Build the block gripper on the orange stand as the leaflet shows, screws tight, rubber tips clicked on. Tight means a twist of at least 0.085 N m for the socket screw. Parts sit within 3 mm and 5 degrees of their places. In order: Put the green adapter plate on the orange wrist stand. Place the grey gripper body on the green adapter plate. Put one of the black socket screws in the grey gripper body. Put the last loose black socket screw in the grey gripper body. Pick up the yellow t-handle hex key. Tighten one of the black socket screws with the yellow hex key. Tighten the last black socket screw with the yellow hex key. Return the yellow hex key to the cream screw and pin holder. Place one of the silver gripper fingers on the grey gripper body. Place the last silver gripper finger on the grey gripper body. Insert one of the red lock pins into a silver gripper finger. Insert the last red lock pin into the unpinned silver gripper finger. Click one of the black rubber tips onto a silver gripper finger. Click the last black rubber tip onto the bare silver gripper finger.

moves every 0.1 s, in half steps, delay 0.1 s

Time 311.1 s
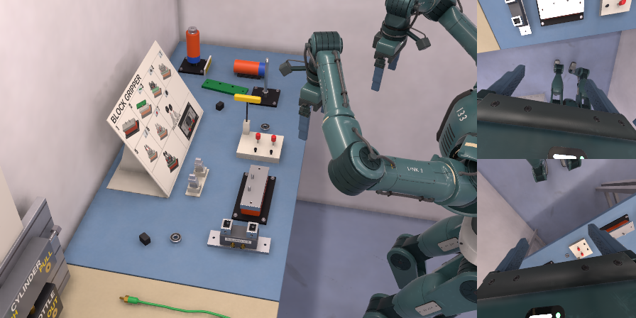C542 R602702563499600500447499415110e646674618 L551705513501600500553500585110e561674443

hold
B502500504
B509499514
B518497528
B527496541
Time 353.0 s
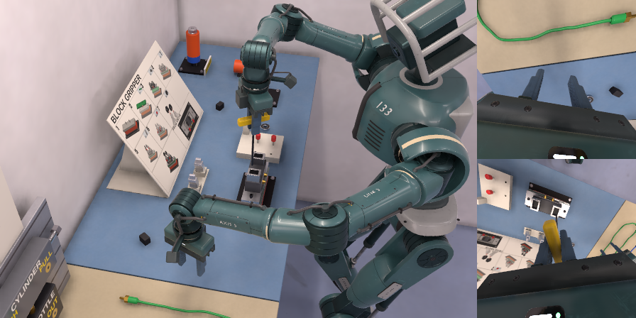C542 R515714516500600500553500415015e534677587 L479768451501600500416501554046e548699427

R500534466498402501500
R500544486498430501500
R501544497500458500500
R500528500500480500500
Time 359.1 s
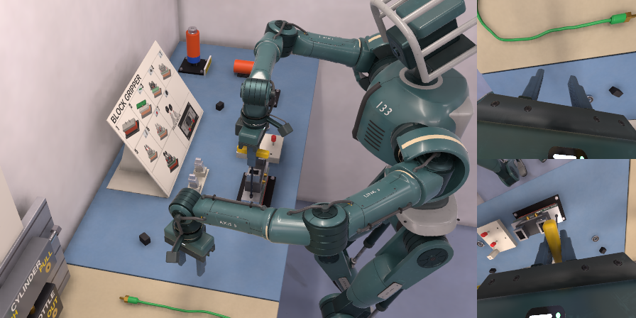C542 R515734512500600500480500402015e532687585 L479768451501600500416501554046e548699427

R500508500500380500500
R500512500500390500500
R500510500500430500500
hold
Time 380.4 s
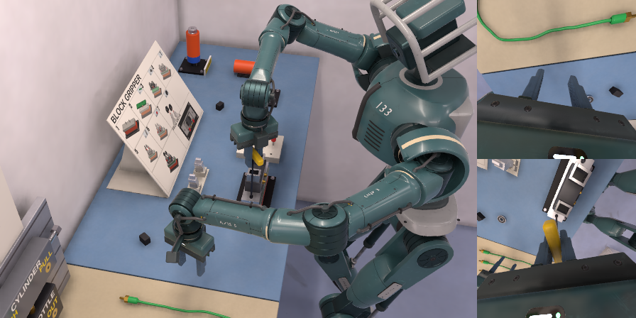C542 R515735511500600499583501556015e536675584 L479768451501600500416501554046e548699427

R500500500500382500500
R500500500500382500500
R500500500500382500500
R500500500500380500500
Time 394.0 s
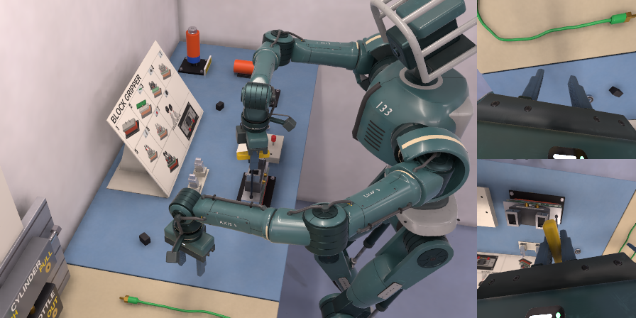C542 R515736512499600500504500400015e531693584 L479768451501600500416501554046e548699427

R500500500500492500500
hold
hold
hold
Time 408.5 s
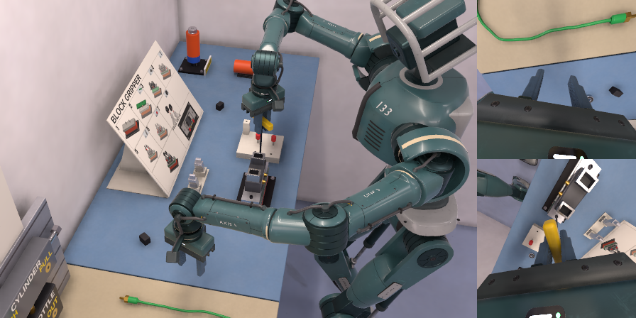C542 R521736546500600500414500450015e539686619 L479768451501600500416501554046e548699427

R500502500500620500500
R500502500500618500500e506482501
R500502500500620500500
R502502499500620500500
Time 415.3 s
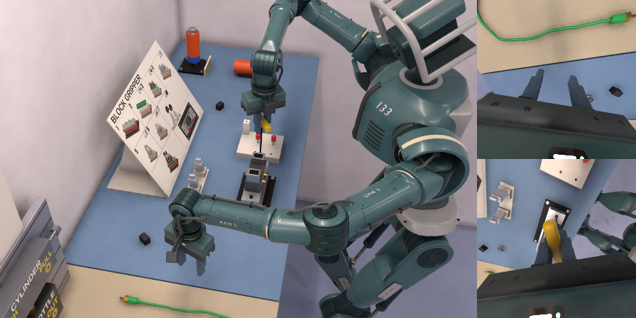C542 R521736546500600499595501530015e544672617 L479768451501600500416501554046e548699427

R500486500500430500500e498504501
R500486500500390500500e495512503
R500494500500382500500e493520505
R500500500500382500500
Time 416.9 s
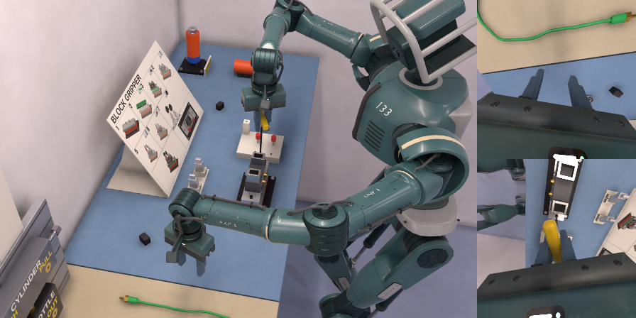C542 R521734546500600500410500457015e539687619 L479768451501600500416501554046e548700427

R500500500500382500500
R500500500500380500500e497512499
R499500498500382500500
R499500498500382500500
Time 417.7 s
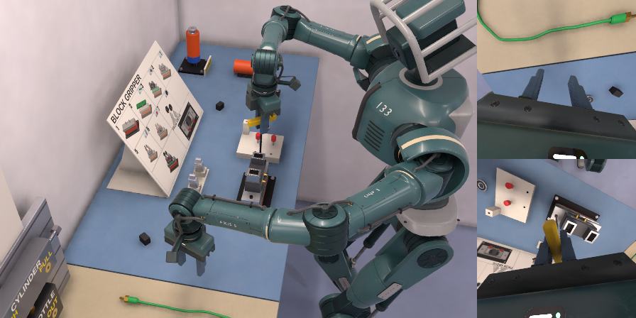C542 R521735546500600500552500415015e538692619 L479768451501600500416501554046e548700427

R500508500500476500500
hold
R500502500500500500500
R500502500500508500500
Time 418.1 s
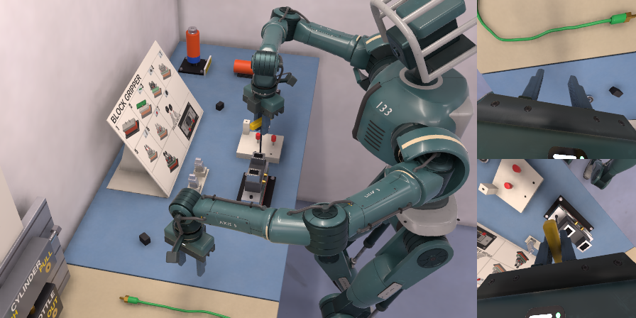C542 R521736546499600500568500427015e537693619 L479768451501600500416501554046e548699427

R500502500500550500500
R500502500500596500500
R500502500500616500500
R500502500500620500500
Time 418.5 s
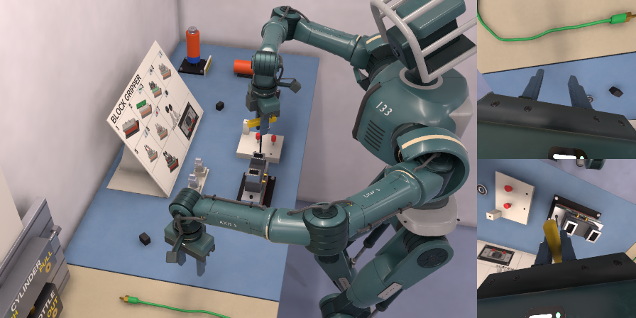C542 R521736546499600500527500404015e538693619 L479768451501600500416501554046e548699427

R500502500500620500500e504482502
R500502500500620500500
R500502500500618500500
R500502500500618500500
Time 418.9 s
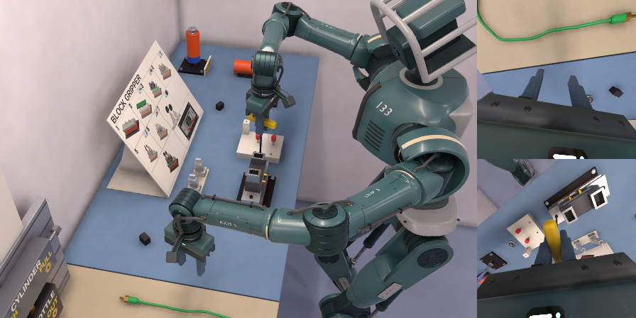C542 R521736546499600500442500419015e538690619 L479768451501600500416501554046e548699427

R500502500500620500500
R500502500500618500500e505484504
R500502500500618500500
R500502500500618500500
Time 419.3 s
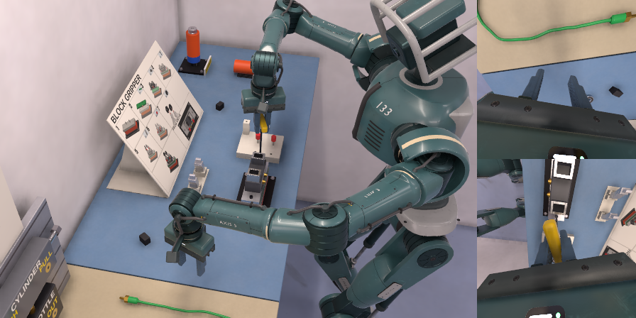C542 R521736546500600500400500495015e539687619 L479768451501600500416501554046e548699427

R502502499500618500500
R502502499500618500500e506482501
R502502499500620500500
R500502500500618500500
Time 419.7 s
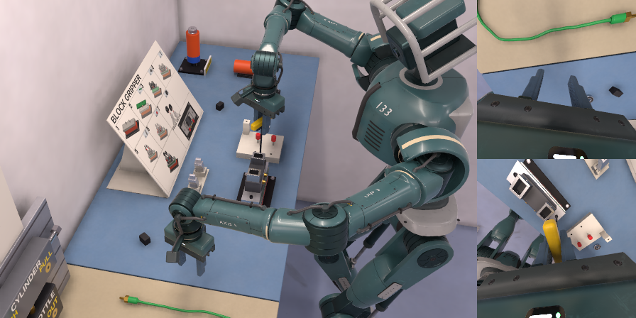C542 R521736546500600500442500581015e540682619 L479768451501600500416501554046e548700427

R500502500500620500500
R499502498500618500500e506478498
R499502498500620500500
R500502500500618500500
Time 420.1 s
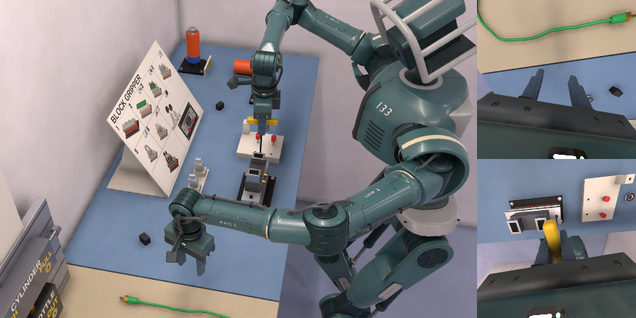C542 R521736546500600500517500599015e541679619 L479768451501600500416501554046e548699427

R500502500500618500500
R500502500500618500500
R499502498500620500500
R499500498500604500500e508474494
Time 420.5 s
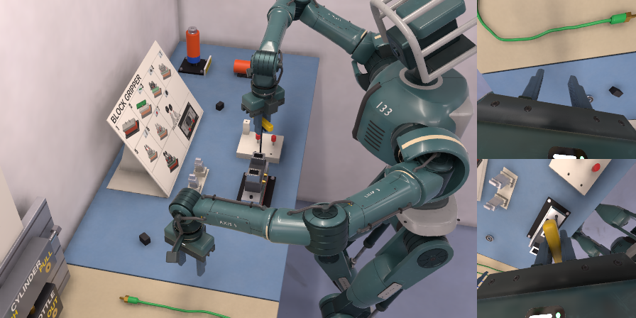C542 R521736546500600499587501549015e542675618 L479768451501600500416501554046e548699427

R500492500500522500500
R500486500500432500500
R500488500500388500500
R500494500500382500500
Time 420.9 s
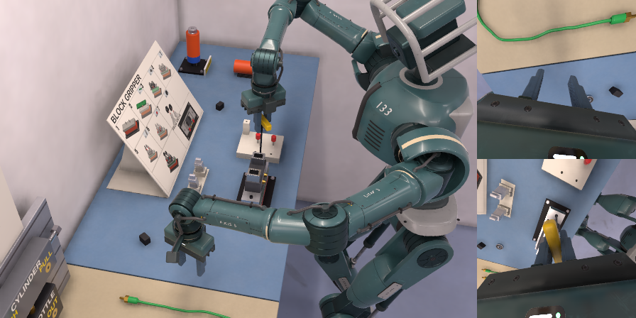C542 R521734546500600500578500562015e543675618 L479768451501600500416501554046e548699427

R500500500500382500500
R500500500498382501500
R500500500498380501500e496518505
R500500500500382500500
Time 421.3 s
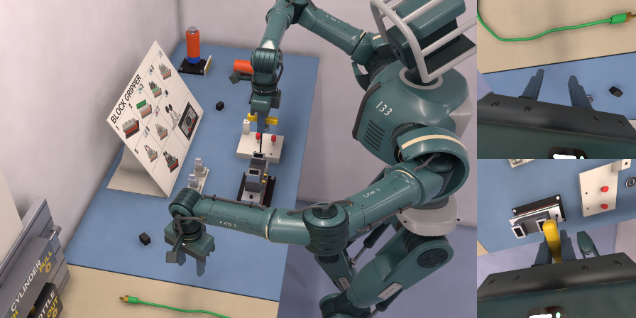C542 R521734546500600499512501599015e541679619 L479768451501600500416501554046e548699427

R500500500500380500500
R500500500500382500500
R500502500500382500500e496514501
R500500500500382500500
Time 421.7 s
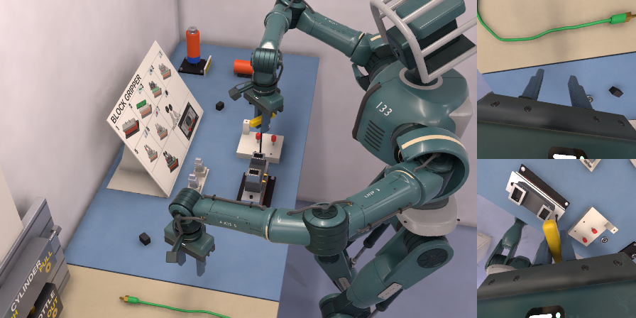C542 R521734546500600499430500571015e540683619 L479768451501600500416501554046e548699427

R500500500500382500500
R500500500500380500500
R500500500500380500500
R500500500500382500500e497512499
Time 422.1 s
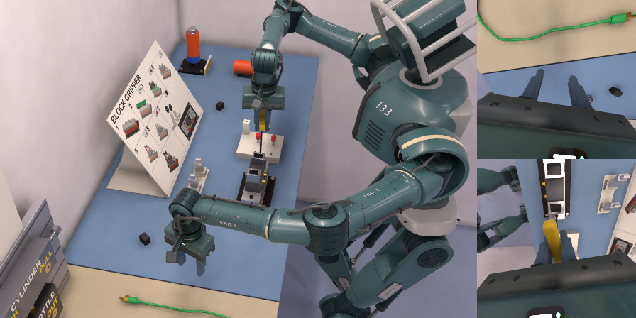C542 R521734546500600500400500491015e539686619 L479768451501600500416501554046e548699427

R500500500500380500500
R500500500500380500500
R500500500500380500500
R500502500500380500500e498510501
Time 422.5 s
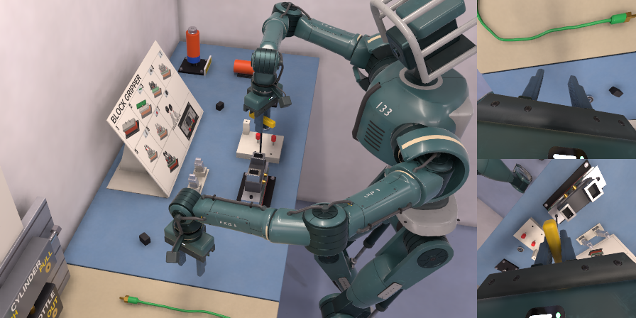C542 R521734546500600500446500416015e538690619 L479768451501600500416501554046e548699427

R499500498500382500500
R500500500500382500500
R500508500500382500500
R500514500500390500500
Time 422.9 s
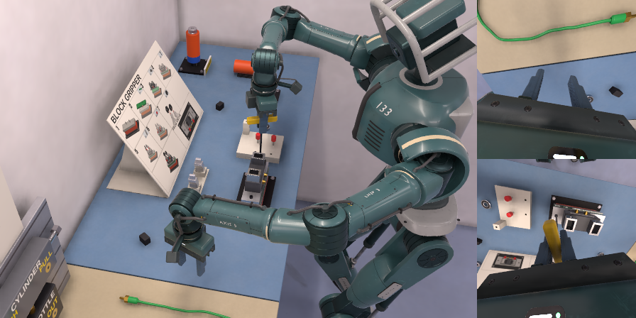C542 R521735546500600499532500405015e538692618 L479768451501600500416501554046e548699427

R500510500500432500500
R500506500500474500500
R500504500
hold
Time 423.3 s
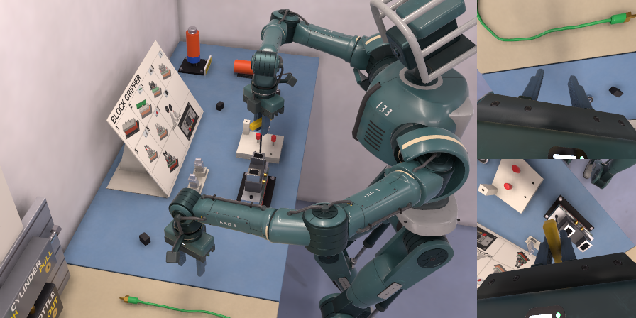C542 R521736546500600500568500426015e537695618 L479768451501600500416501554046e548699427

R500502500500510500500
R500502500500550500500e502490503
R500502500500594500500
R500504500500616500500
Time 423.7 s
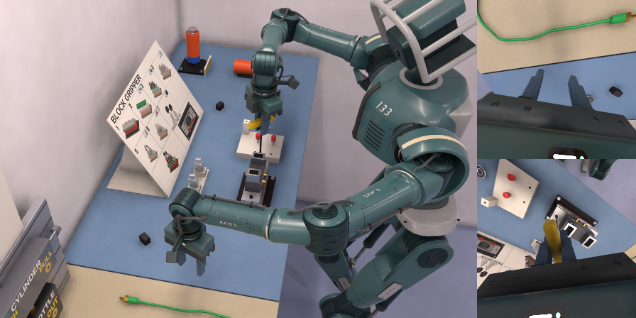C542 R521736546499600500547500412015e537694619 L479768451501600500416501554046e548699427

R500504500500620500500
R500504500500620500500
R500504500500618500500e503486501
R500504500500620500500
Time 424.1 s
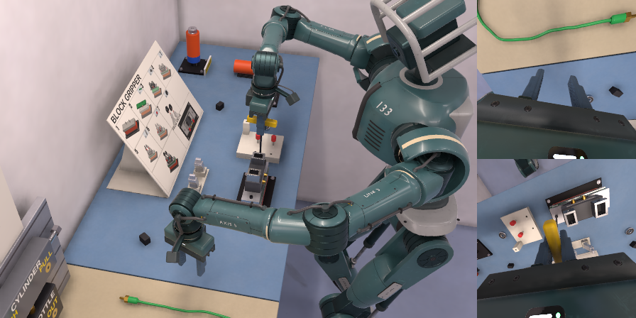C542 R521736546499600500450500413015e538691619 L479768451501600500416501554046e548699427

R500504500499618498500
R500504500500618500500
R500504500500620500500e504484502
R500504500500620500500
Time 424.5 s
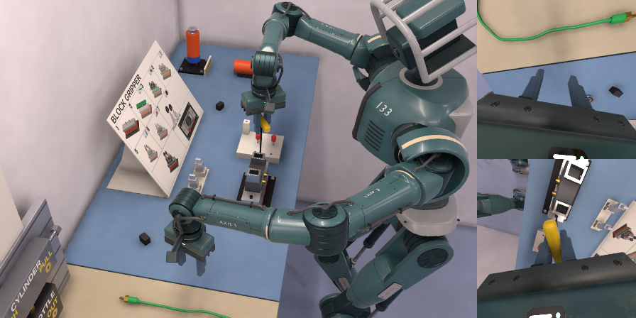C542 R521736546500600500403500474015e538690619 L479768451501600500416501554046e548699427

R500504500500620500500
R500504500500618500500
R502504499500618500500e505484504
R500504500500620500500
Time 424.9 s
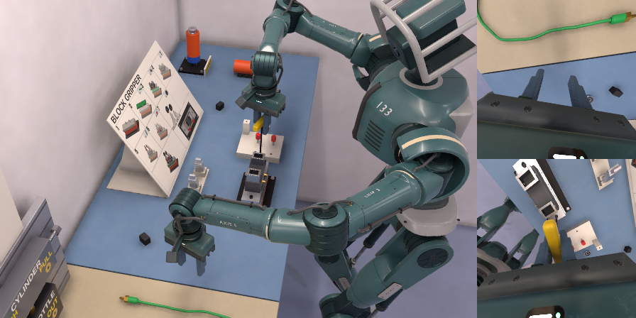C542 R521736546500600500427500568015e539685619 L479768451501600500416501554046e548699427

R499504498500620500500
R499504498500620500500
R500502500500620500500e507478500
R500502500500618500500
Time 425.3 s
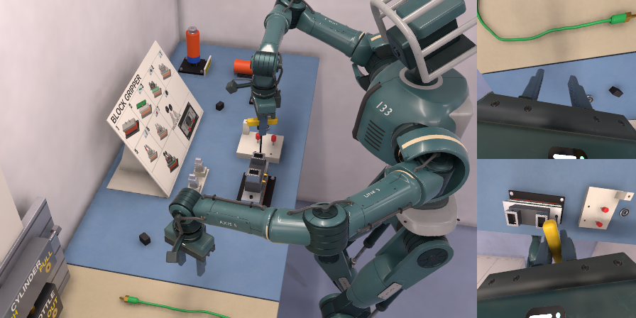C542 R521736546500600500508500600015e540681619 L479768451501600500416501554046e548699427

R500502500500618500500
R499502498500620500500
R499502498500620500500
R500502500500618500500
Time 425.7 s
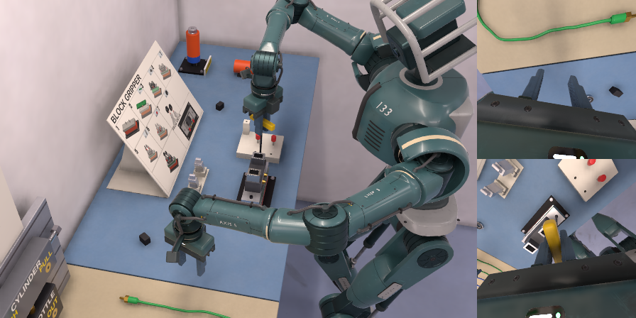C542 R521736546500600499576500565015e541678619 L479768451501600500416501554046e548699427

R500502500500604500500
R500494500500524500500
R500486500500438500500e500500500
R500486500500400500500e498504501
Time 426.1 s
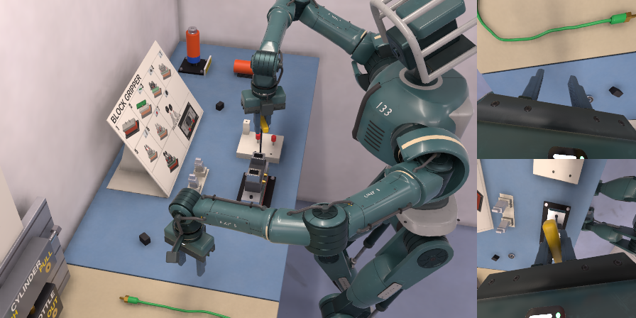C542 R521736546500600499595500530015e542676618 L479768451501600500416501554046e548700427

R500494500500392500500
R500500500500392500500
R500500500500392500500
R500500500500392500500
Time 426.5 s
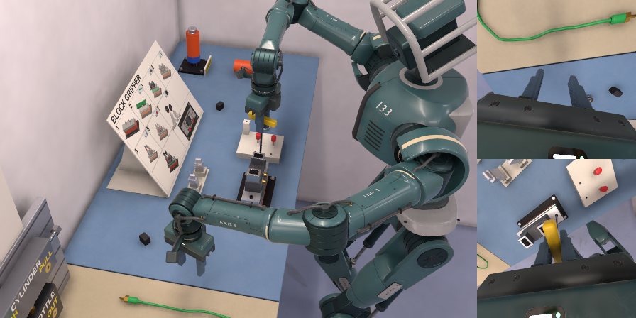C542 R521734546500600500545500590015e541678619 L479768451501600500416501554046e548699427

R500500500498390501500
R500500500498392501500
R500500500500392500500
R500500500500392500500e496510498
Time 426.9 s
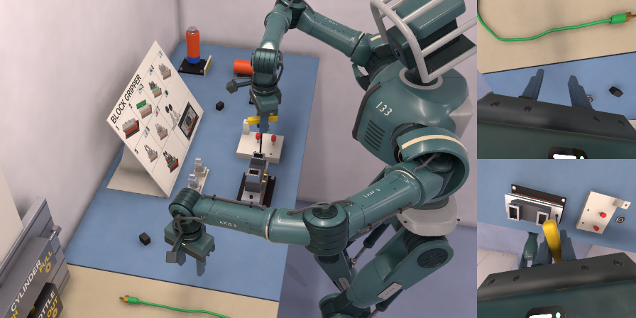C542 R521734546500600499464501593015e540683619 L479768451501600500416501554046e548699427

R500502500500392500500
R500500500500390500500
R500502500500390500500
R500508500500392500500
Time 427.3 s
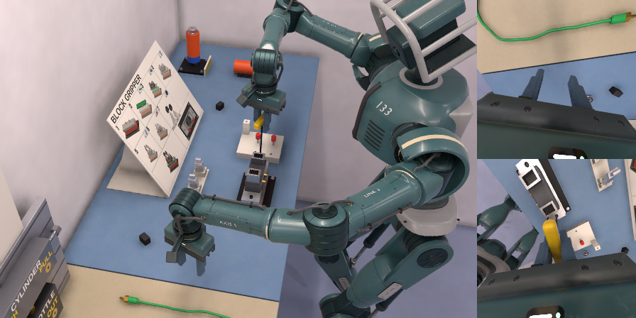C542 R521735546500600500407500538015e539686619 L479768451501600500416501554046e548699427

R500514500500398500500
R500512500500436500500
hold
hold
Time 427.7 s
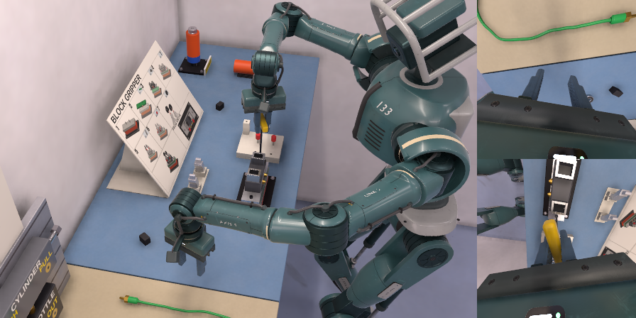C542 R521736546499600500402500480015e538690619 L479768451501600500416501554046e548699427

R500504500499500498500
hold
hold
R500502500500546500500e503488501
R502502499500592500500
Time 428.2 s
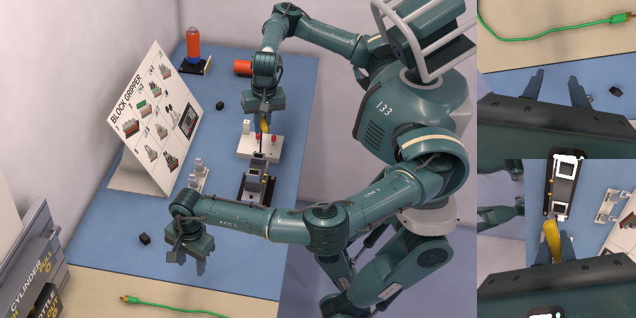C542 R521736546500600500401500484015e538690619 L479768451501600500416501554046e548699427

R502502499500608500500
R500502500500610500500
R500502500499612498500
R500500500500496500500
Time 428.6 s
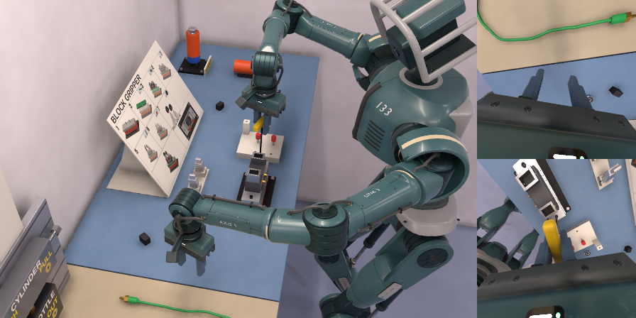C542 R521736546500600500419500559015e539687619 L479768451501600500416501554046e548699427

hold
hold
hold
hold
R500500500500508500500
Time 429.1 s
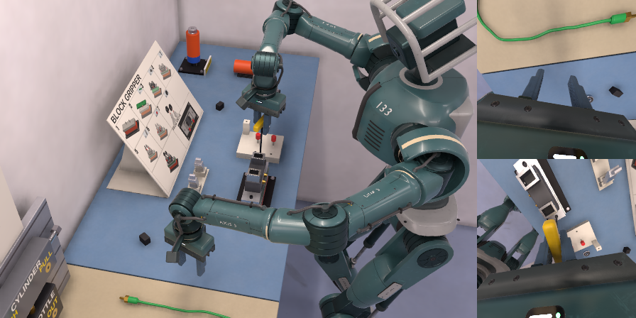C542 R521736546500600500412500548015e539688619 L479768451501600500416501554046e548699427

R499496503500516500500
R497482514500518500500
R494468531500522500500
R489468561500542500500
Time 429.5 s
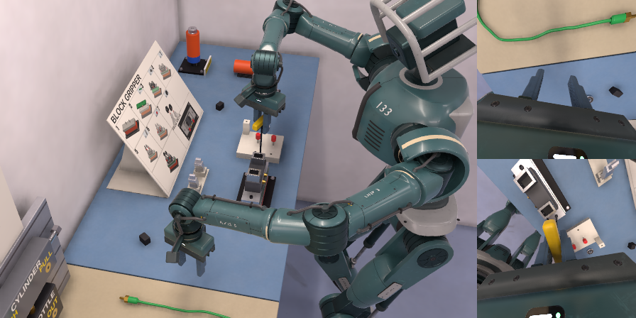C542 R521735547500600500417500556015e539687620 L479768451501600500416501554046e548699427

R484476589500560500500
R481482606500570500500e552496576
R482482607502570499500e556494571
R482482607502572499500
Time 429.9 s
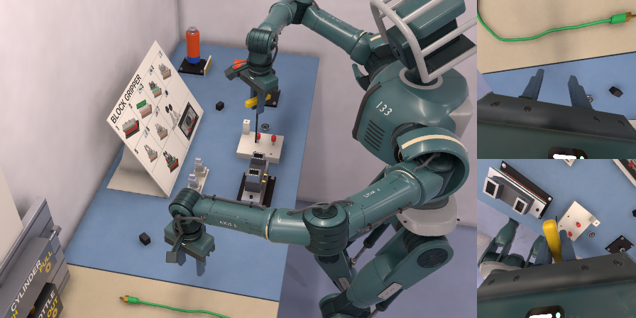C542 R518729565500600499446500584015e548685633 L479768451501600500416501554046e548699427

R479482607501572502500
R481484606501568502500
R482488597500564500500
R488508567502544499500
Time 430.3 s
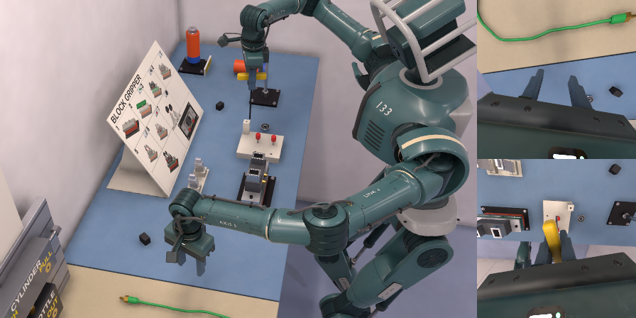C542 R513725588499600499497501600015e560686646 L479768451501600500416501554046e548699427

R494526533502522499500
R497524509502508499500
hold
R500500500
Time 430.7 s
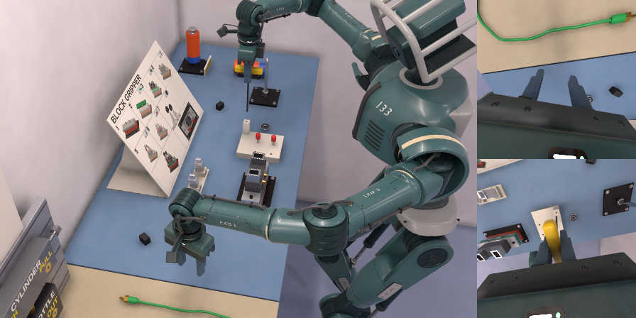C542 R512729598500600500519500598015e564689649 L479768451501600500416501554046e548699427

hold
R500502500
R500516500
R500532500
R500538500498500501500
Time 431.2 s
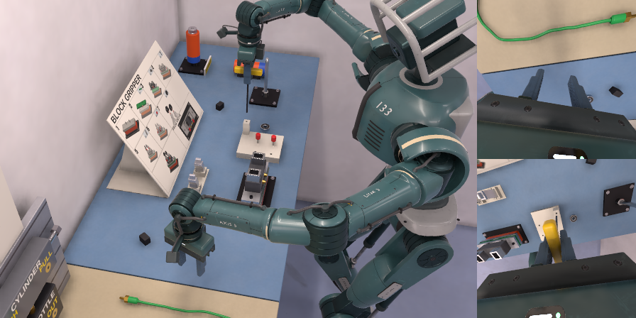C542 R512730598500600500519500598015e564689650 L479768451501600500416501554046e548699427

R499536498
R499526498
R500516500
R500512500
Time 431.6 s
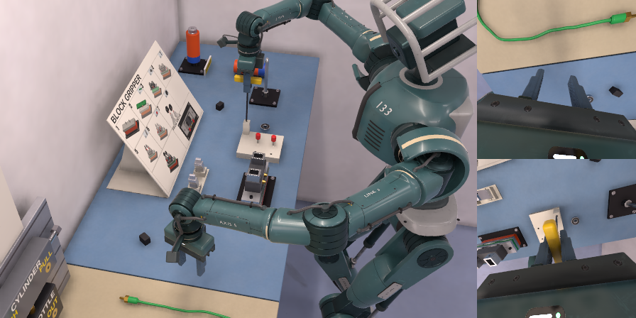C542 R511738597500600499519501598015e564692650 L479768451501600500416501554046e548699427

R500510500
hold
hold
R500500500
R501492502e502490499
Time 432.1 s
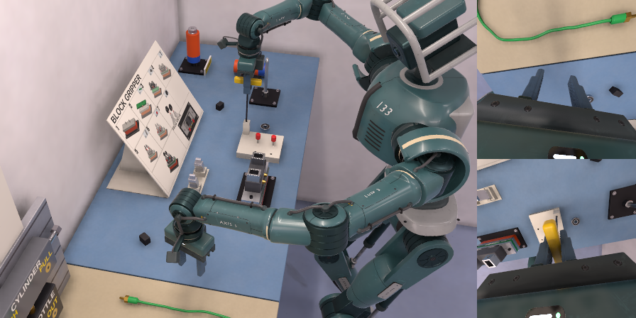C542 R511738597500600499519501598015e564693651 L479768451501600500416501554046e548699427

hold
hold
R502504499
R500508500
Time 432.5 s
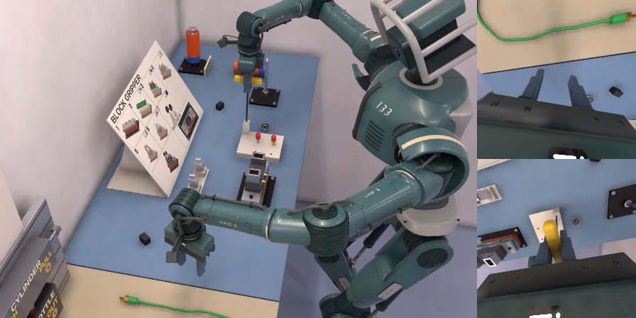C542 R512737598500600499519501598015e565691651 L479768451501600500416501554046e548699427

R500510500
R500508500
R500510500
hold
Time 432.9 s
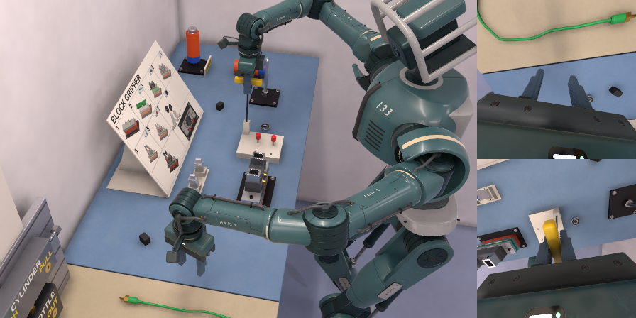C542 R512738597499600499519501598015e565692651 L479768451501600500416501554046e548699427

hold
R500500500
R501492502
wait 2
R500502500
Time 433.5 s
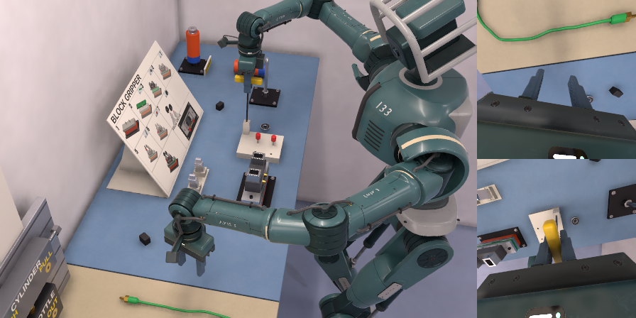C542 R512737598500600499519501598015e565692651 L479768451501600500416501554046e548699427

R500508500
R500510500
R500510500
hold
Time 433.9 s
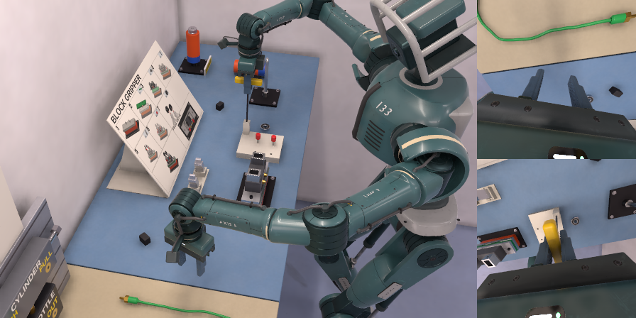C542 R512739598500600499519501598015e565692651 L479768451501600500416501554046e548699427

hold
hold
R500522500
R500548500
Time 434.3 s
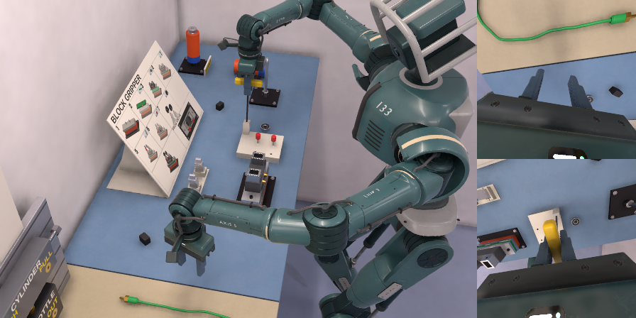C542 R512740598500600499519501598015e565692651 L479768451501600500416501554046e548699427

R500560500
R500556500
R500542500
R501528502
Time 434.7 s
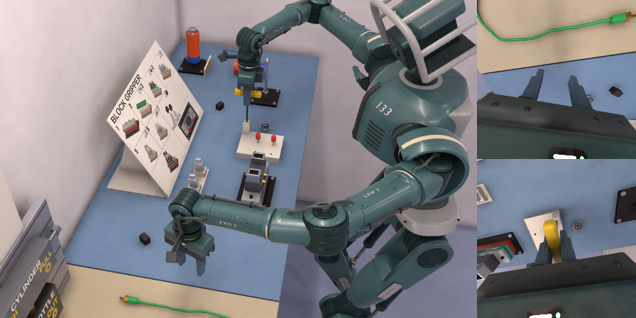C542 R512751598500600499519501598015e565696651 L479768451501600500416501554046e548699427

R500514500
hold
hold
hold
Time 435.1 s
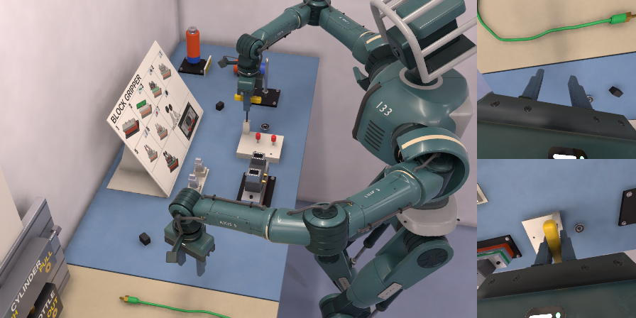C542 R512755598500600499519501598015e565698651 L479768451501600500416501554046e548699427

R500500500500500500523
hold
hold
hold
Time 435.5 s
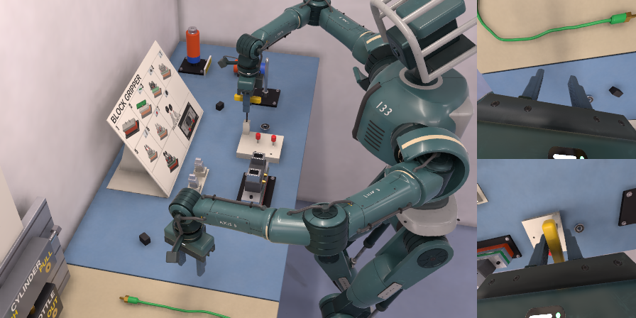C542 R512755598500600499519501598033e565698652 L479768451501600500416501554046e548699427

hold
hold
hold
hold
